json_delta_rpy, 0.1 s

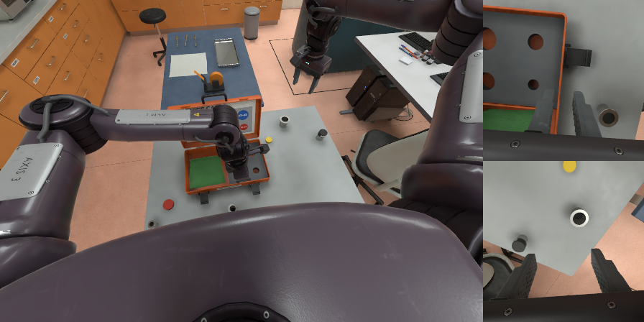R 620 -345 1085, 7 -10 -99, 84 55 1, 64. L 356 -65 937, 3 -18 -98, -100 -1 -3, 22. Base. Head -10 62. Camera 120 -13 1501, 46 -8 -88, -17 -98 0

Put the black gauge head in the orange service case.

{"right": {"position": {"x": -6.5, "y": -14.7, "z": -13.6}, "rotation": {"roll": 1.0, "pitch": 0.5, "yaw": -5.3}}}
